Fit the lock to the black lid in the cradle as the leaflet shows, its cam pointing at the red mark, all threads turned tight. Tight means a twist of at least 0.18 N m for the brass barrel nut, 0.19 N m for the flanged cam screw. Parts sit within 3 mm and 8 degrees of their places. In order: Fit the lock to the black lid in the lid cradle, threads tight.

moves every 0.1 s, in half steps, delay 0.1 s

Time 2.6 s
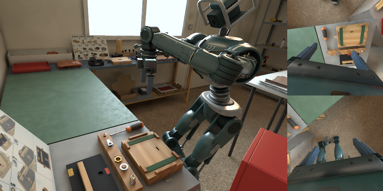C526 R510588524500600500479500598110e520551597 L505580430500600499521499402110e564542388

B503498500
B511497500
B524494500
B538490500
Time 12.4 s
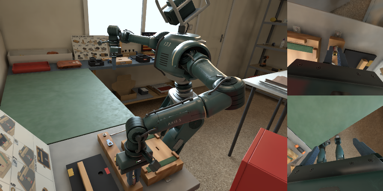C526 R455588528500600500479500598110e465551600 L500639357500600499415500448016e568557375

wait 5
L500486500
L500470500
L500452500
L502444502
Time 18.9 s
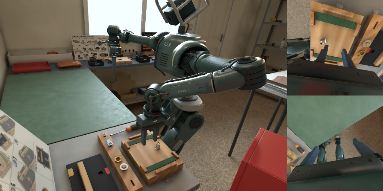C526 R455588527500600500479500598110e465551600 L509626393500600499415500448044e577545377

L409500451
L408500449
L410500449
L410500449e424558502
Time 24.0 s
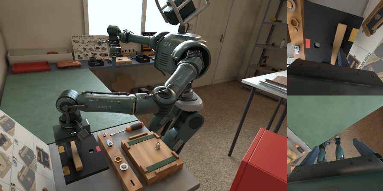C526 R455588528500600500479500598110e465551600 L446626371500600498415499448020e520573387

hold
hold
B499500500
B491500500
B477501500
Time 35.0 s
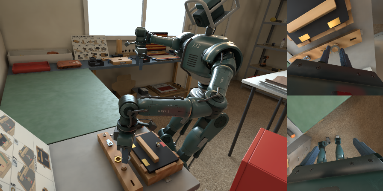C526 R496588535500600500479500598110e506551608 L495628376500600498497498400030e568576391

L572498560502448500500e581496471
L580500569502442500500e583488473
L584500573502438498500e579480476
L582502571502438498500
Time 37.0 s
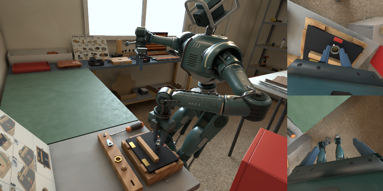C526 R496588535500600500479500598110e506551608 L524633401500600499567499425030e596571384

L500522500
L500514500
hold
hold
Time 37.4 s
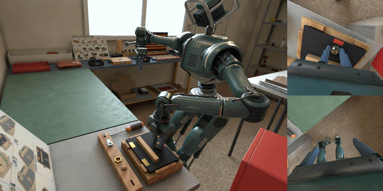C526 R496588535500600500479500598110e506551608 L524636401500600499566499425030e596572384

L500500500500498500516
hold
L500500500500500500500
hold
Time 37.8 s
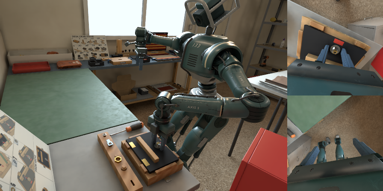C526 R496588535500600500479500598110e506551608 L524636401500600499567499426046e596572384

L500492500
L500476500
L494462498500498500500
L488456494500492500500
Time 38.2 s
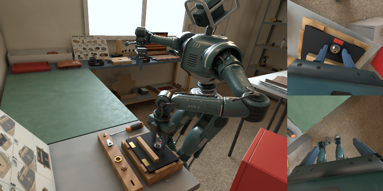C526 R496588535500600500479500598110e506551608 L524633401500600499567499426046e596570384

L472464487500480500496
L453480478500468500500
L435494470500454500500
L421500461500444500500
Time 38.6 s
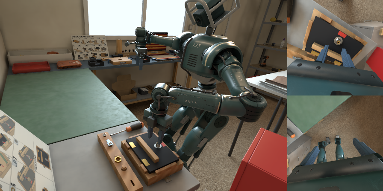C526 R496588535500600500479500598110e506551608 L516626398500600499579499439042e588574385

L411500457500438500500
L409500455500436500500
L411500457500438500500
L417502461498442500500
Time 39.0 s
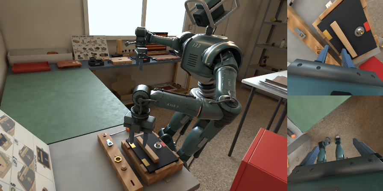C526 R496588535500600500479500598110e506551608 L498626388500600500598500482042e569580392

L433508468498452500500
L453518476498466502500
L471528483498480502500
L486534492498490502500
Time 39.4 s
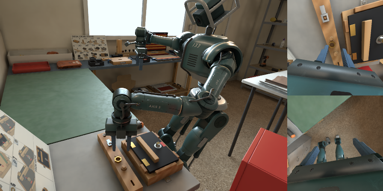C526 R496588535500600500479500598110e506551608 L485629382500600500599500513042e557580399

L496528496
L500514500
L500504500
hold
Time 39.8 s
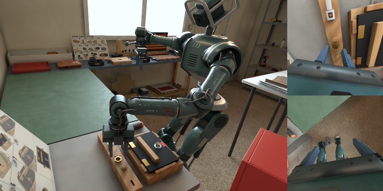C526 R496588535500600500479500598110e506551608 L484634381500600499599500516042e556581400

hold
hold
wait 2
L500512500
L500524500
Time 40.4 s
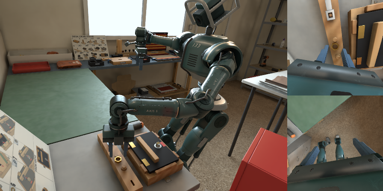C526 R496588535500600500479500598110e506551608 L484635381500600499599500516042e557581400

L500528500
L500526500
L500516500
hold
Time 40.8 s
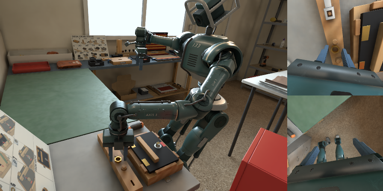C526 R496588535500600500479500598110e506551608 L484640381500600499599500516042e556583401

L500500500
L500500500500500500460
L500500500500500500460
L500500500500500500463
hold
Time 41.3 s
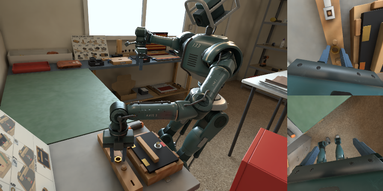C526 R496588535500600500479500598110e506551608 L484640381500600499599500516026e556583401

hold
hold
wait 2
L500482500
L500462500e502480488
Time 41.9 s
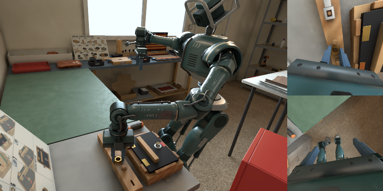C526 R496588535500600500479500598110e506551608 L484639381500600499599500516025e556583401

L508446504500496500500
L520444509500490498500
L541460519500476500500
L565484532500464500500
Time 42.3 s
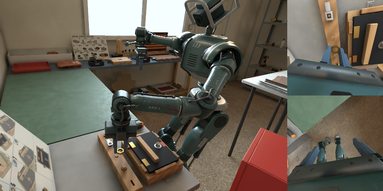C526 R496588535500600500479500598110e506551608 L488628384500600498597501525025e562580396

L585498539502454500500
L595500545502446500500
L601502547502442498500
L599502547502444498500e591478471
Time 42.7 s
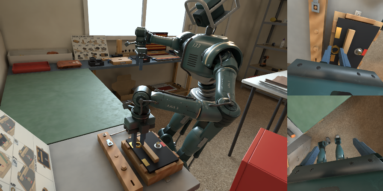C526 R496588535500600500479500598110e506551608 L507627393499600498581502559025e582581389

L587502543500450500500
L571502536500460500500
L547512524502474500500
L526518511502484500500
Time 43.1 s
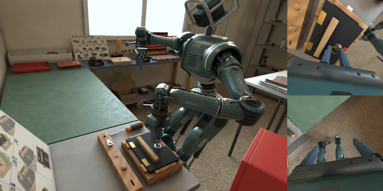C526 R496588535500600500479500598110e506551608 L523628401499600498561502580025e596575385

L510514504
hold
hold
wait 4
L500502500500490500500
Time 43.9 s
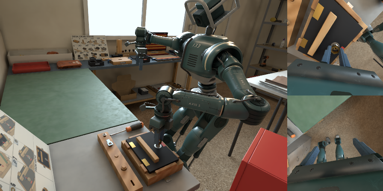C526 R496588535500600500479500598110e506551608 L524630401499600498558502581025e597575385

L500504500502482500500
L500510500
L500514500500496500500
L500518500
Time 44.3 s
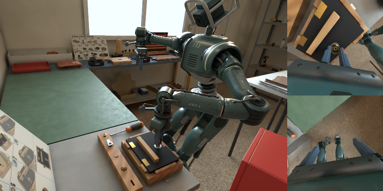C526 R496588535500600500479500598110e506551608 L524632402499600499551501586025e597575385

L500518500
hold
hold
L500502500500550500500
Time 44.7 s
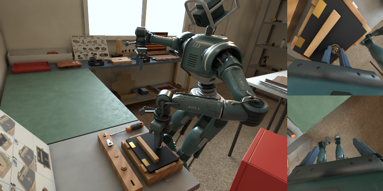C526 R496588535500600500479500598110e506551608 L524634402499600499551502586025e597576385

L500502500500598500500
L500502500500618500500
L498502500500620500500
L498502500498620500500
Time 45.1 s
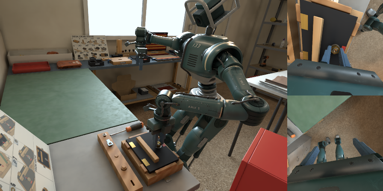C526 R496588535500600500479500598110e506551608 L524634402500600499594501534025e597575385

L500502500498620500500
L500502498500620502500
L500502498500620500500
L498502498498620500500
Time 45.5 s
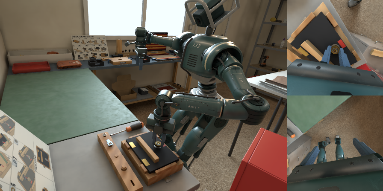C526 R496588535500600500479500598110e506551608 L524634402499600499585500448025e597574384

L498502500498620502500
L498502500498620502500
L498502500498620500500
L498502498500620500500
